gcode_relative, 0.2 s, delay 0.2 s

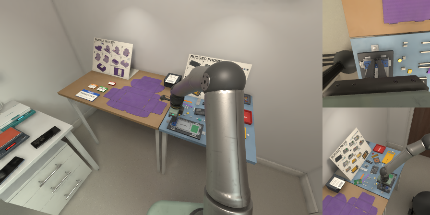R 571 112 38, 1 1 -100, 95 -32 1, 8. Base. Camera 14 156 691, 71 5 -70, 7 -100 0

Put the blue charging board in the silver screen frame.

G91 G1 X-2.3 Y0.9 Z-1.2 A0.0 B0.0 C-0.5 S5.3
